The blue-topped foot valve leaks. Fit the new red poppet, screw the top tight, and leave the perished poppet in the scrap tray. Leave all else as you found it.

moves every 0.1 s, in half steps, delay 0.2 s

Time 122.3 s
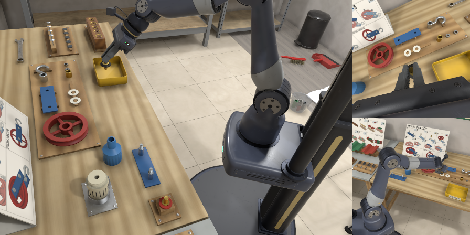C543 R445640478436576486478500598011e553559457

R489530602502520502500
R492552588502518502500
R493572574500514500500
R495584554500510500500
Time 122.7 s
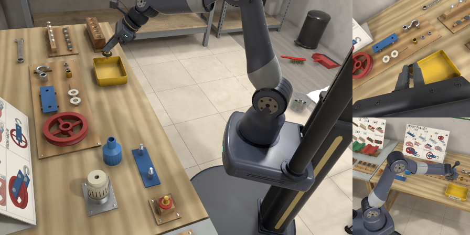C543 R443649502435576496493500600011e547564466

R498582538502508502500
R499570524502506502500
R501552516500504500500
R502538509
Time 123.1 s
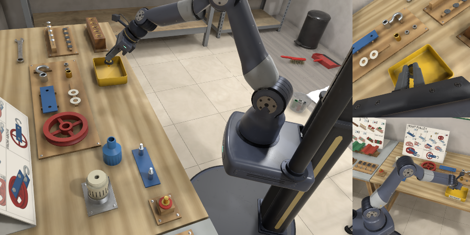C543 R442664509434575499498500600011e540572473

R502528502
R502516498
hold
hold
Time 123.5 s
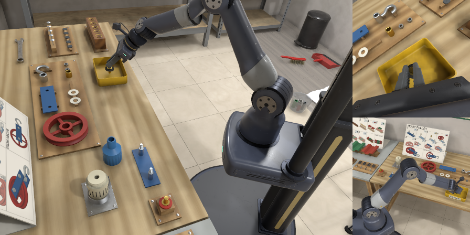C543 R442671510434575499499500600011e537575475

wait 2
R500498500500500500517
hold
R502498498
hold
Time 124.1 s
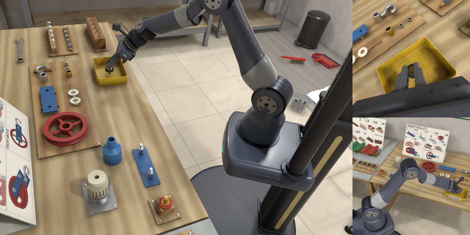C543 R442671510434575499499500600024e537575475

hold
hold
R502496498
R509486486500496500500
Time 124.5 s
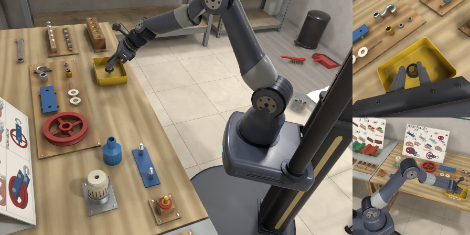C543 R442671510434575499499500600028e537575475

R515474466500492500500
R523458448500488500500
R530450433500486500517
R535448417500482500500
